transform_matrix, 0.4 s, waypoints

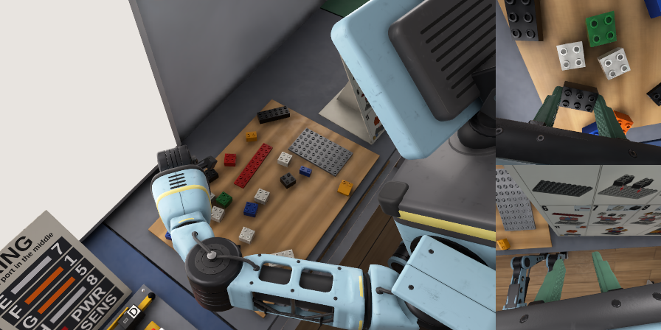R 364 -299 937, 0 0 -100, 16 -99 0, 41. L 631 248 766, 0 1 -100, -89 45 1, 47. Base. Camera 153 535 1741, 37 -41 -83, -79 -61 -6
right matrix: 0.987 0.158 0.002 0.364 0.158 -0.987 0.004 -0.299 0.002 -0.004 -1.000 0.937; gripper: 0.041
left matrix: -0.449 -0.894 -0.001 0.631 -0.894 0.449 0.012 0.248 -0.010 0.007 -1.000 0.766; gripper: 0.047
base: 0.000 0.000 0.000

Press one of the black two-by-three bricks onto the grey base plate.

right matrix: 0.987 0.158 0.002 0.364 0.158 -0.987 0.004 -0.298 0.002 -0.004 -1.000 0.937
left matrix: -0.598 -0.801 0.001 0.612 -0.801 0.598 0.002 0.210 -0.003 0.000 -1.000 0.825; gripper: 0.037
